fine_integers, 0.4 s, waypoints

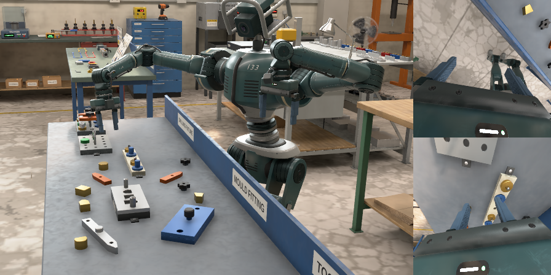R 480 -377 124, 3 23 -97, -100 7 -1, 55. L 339 359 285, 0 0 -100, 0 -100 0, 110. Base. Camera 1603 1337 666, -67 -69 -27, -72 69 2
48019,-37672,12415,-20137,21633,2177,5537,33898,35864,28510,31414,27,19,11000,0,0,0

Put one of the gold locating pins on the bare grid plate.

48351,-21593,11154,-25016,18787,140,5537,33900,35852,28502,31408,27,18,11000,-5,22,-1
